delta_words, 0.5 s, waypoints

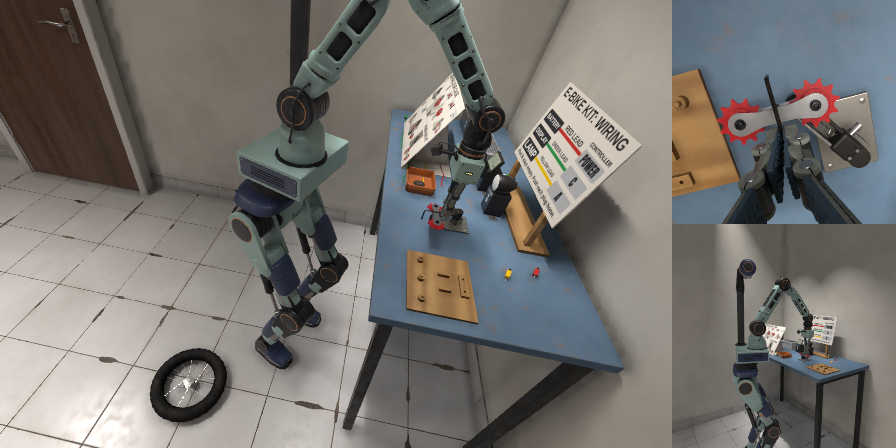R 375 561 729, 0 100 -1, 17 1 99, 3. Base. Camera 662, 7 66 75, 99 -11 0

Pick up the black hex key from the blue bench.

R right 3 up 43 away 4 ccw 8 close 3 B500500500
